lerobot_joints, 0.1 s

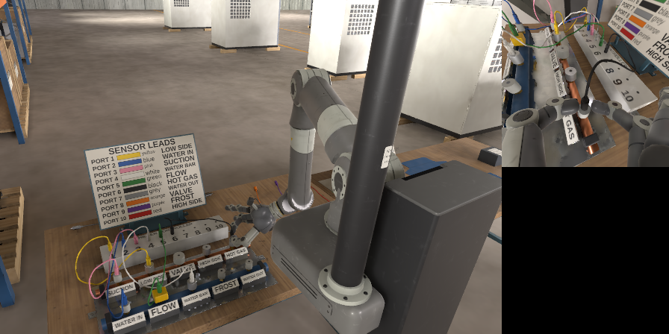R joints 20 70 -2 110 78 67 -112, 551 48 92, 37 73 -57, 91 -42 6, 18, tips 0 -22 158, 30 124 157, 0 19 160, -30 122 159. Torso joints 983. Base. Camera -364 541 898, 76 -47 -45, -51 -86 3
{"j1.pos": 19.5, "j2.pos": 70.3, "j3.pos": -2.2, "j4.pos": 109.8, "j5.pos": 78.1, "j6.pos": 67.4, "j7.pos": -112.2, "grip.pos": 12, "thumb_x.pos": 0.0, "thumb_y.pos": -22.2, "thumb_z.pos": 157.9, "index_x.pos": 30.3, "index_y.pos": 124.1, "index_z.pos": 157.2, "middle_x.pos": 0.0, "middle_y.pos": 19.3, "middle_z.pos": 160.0, "ring_x.pos": -30.3, "ring_y.pos": 122.1, "ring_z.pos": 159.4, "t1.pos": 983.1, "forward.pos": 0.0, "left.pos": 0.0, "turn_left.pos": 0.0}

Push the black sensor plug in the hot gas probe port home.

{"j1.pos": 19.2, "j2.pos": 69.8, "j3.pos": -2.1, "j4.pos": 110.1, "j5.pos": 78.4, "j6.pos": 67.2, "j7.pos": -112.0, "grip.pos": 12, "thumb_x.pos": 0.0, "thumb_y.pos": -22.4, "thumb_z.pos": 157.9, "index_x.pos": 30.3, "index_y.pos": 124.8, "index_z.pos": 157.3, "middle_x.pos": 0.0, "middle_y.pos": 19.5, "middle_z.pos": 160.0, "ring_x.pos": -30.3, "ring_y.pos": 125.3, "ring_z.pos": 156.4, "t1.pos": 983.1, "forward.pos": -0.1, "left.pos": 0.0, "turn_left.pos": 0.0}
